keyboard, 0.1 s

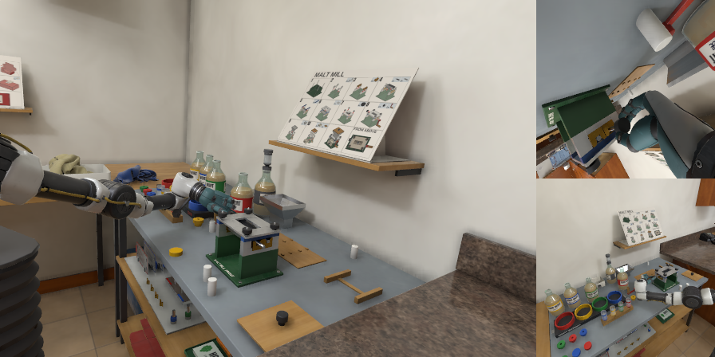R -95 363 1035, 56 -1 -83, 72 50 49, 21, tips 15 27 124, 24 63 126, 6 64 125, -10 43 56, -22 41 51. Base. Camera 471, 2 22 98, 100 -8 0

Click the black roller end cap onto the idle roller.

> x15 thumb 1 0 0
